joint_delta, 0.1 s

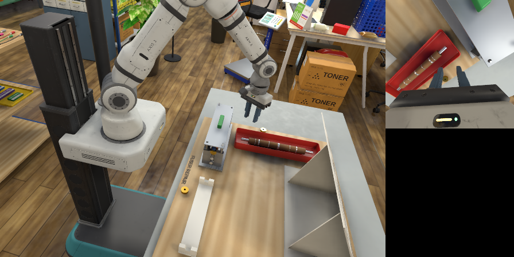R joints -24 29 108 0 43 -31, 522 204 118, 0 0 -100, -82 57 0, 33. Torso joints 484. Base. Camera 439 -695 733, -13 77 -63, 97 23 7

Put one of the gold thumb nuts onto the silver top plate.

R488577417503502610500 B500500500
